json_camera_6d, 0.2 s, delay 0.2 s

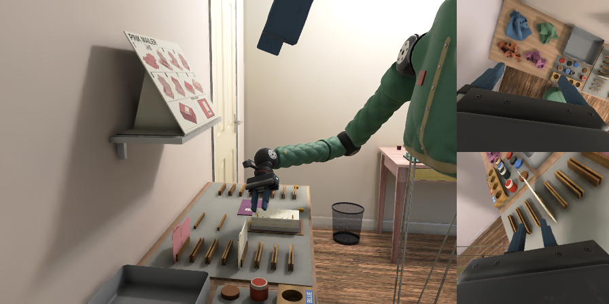R 104 186 1240, -17 76 -63, -81 25 53, 30. L 37 -90 273, -35 91 21, 5 -20 98, 110. Base. Camera 573, -1 -98 -21
{"right": {"position": [0.104, 0.186, 1.240], "rotation": [-0.555, -0.601, -0.576, -0.813, 0.247, 0.526], "gripper": 0.030}, "left": {"position": [0.037, -0.090, 0.273], "rotation": [-0.936, -0.350, -0.029, 0.045, -0.203, 0.978], "gripper": 0.110}, "base": [0.000, 0.000, 0.000]}

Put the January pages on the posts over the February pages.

{"right": {"position": [0.075, 0.189, 1.192], "rotation": [-0.354, -0.509, -0.785, -0.928, 0.085, 0.363], "gripper": 0.030}, "left": {"position": [0.037, -0.090, 0.273], "rotation": [-0.936, -0.351, -0.029, 0.045, -0.203, 0.978], "gripper": 0.110}, "base": [0.000, 0.000, 0.000]}
